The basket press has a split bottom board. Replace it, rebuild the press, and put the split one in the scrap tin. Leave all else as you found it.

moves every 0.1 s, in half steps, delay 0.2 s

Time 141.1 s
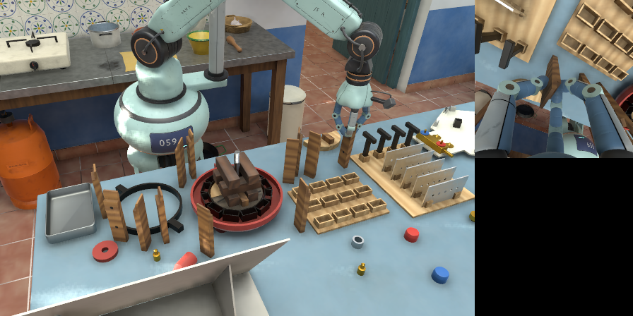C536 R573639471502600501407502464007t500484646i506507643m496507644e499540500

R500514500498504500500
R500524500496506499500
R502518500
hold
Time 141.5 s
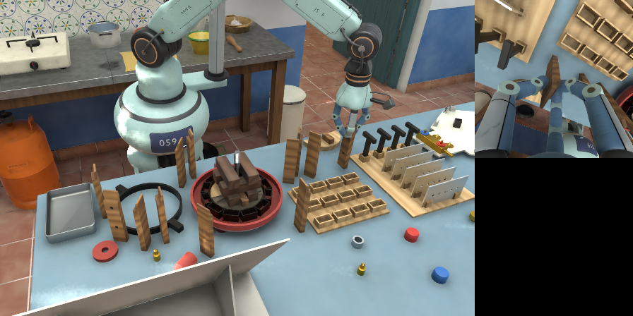C536 R573640471502600500406502465007t500484646i506507643m496507644e499541500

R500500500498500500500
hold
hold
hold
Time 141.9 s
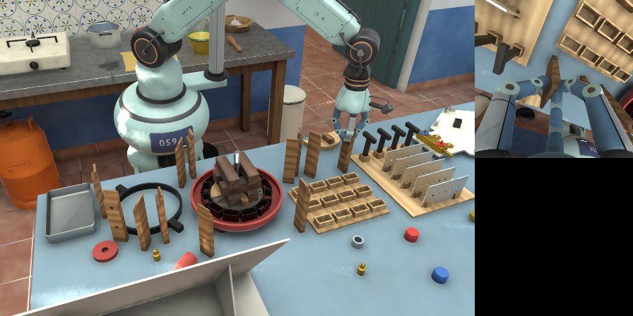C536 R573643470502600499406502466007t500484646i506507643m496507644e500541500

R500502500
hold
hold
hold
Rt500517491i483488487m518487486
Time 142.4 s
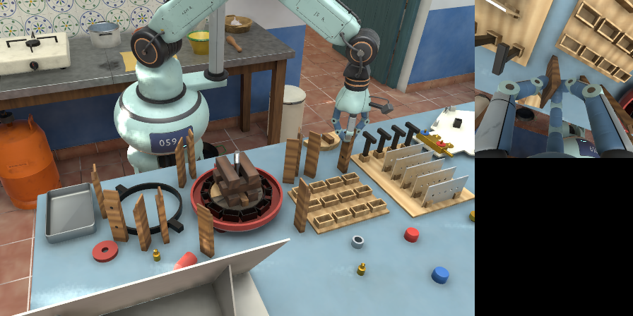C536 R573643471502600498406501466007t500484646i506507643m496507644e500541501

Rt500499500i499500500m501500500
Rt500498500i502501500m498501500
Rt500496500i503502500m497502500
Rt500493500i509504501m488505500
Rt500491500i510504502m487504501
Rt500494500i510503502m488503501
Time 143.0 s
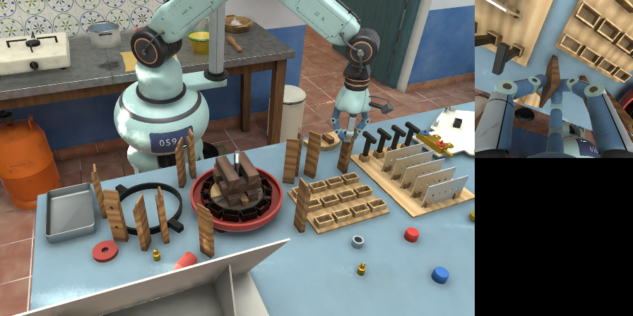C536 R573643471502600498406502466012t500480646i508509644m494509645e500541501

Rt500500501i507501501m493501501
Rt500503500i504501501m496500501
hold
Rt500501500i501500501
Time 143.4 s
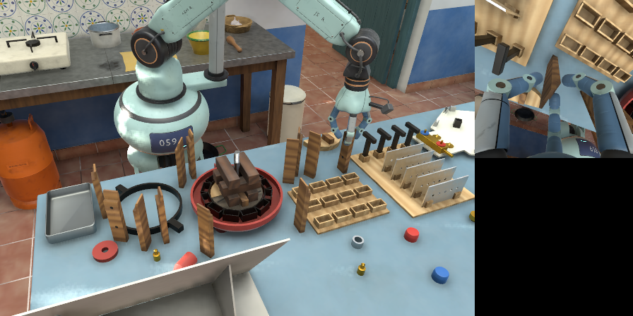C536 R573643471502600498406501466032t500473646i518512646m481512646e500541501

hold
Ri501500500
R500486500
R500462500
R498436499t500489500i510506500m489506500
R493414498t500477500i520512500m479512500
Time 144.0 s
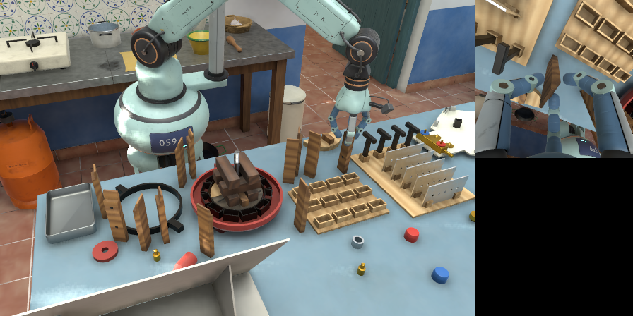C536 R573642470502600498406501466032t500475647i521512647m479512647e499541501

R469416485t500467500i529517500m470517500
R431438464502498501500t500463500i534519500m466519500
R402466449i526515499m474515499
R390492442500500502500t500483499i516509499
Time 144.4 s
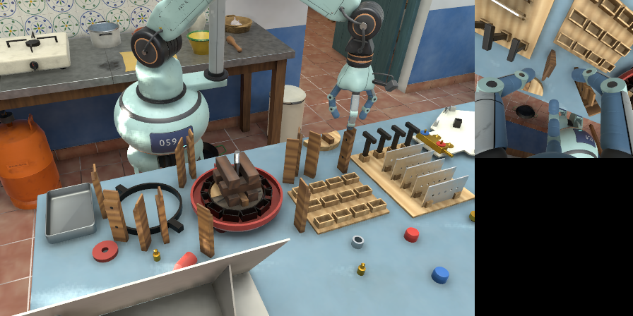C536 R572627470503600498406502466060t500461647i532519647m467519647e493534502

R388510440501500504500
R388516440
R388514440500498502500
R388514440
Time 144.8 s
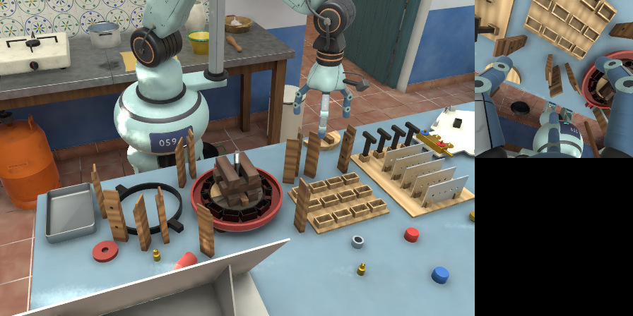C536 R551622459502600499406502465127t500428647i562536647m438536647e479525500

R390518444
R400526447499500504500
R419534457
R450538474
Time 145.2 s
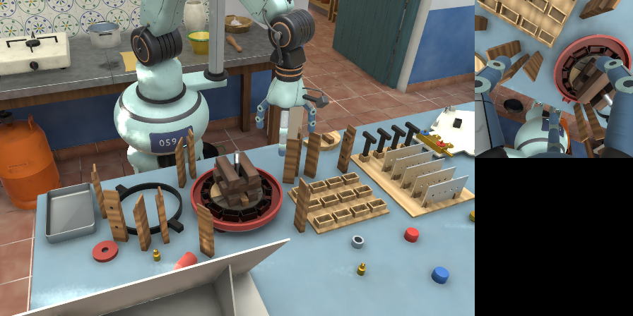C536 R523626445502600500407502464130t500427647i563536647m437536646e467521497

R476530488
R493514496
hold
R500500500500498500500
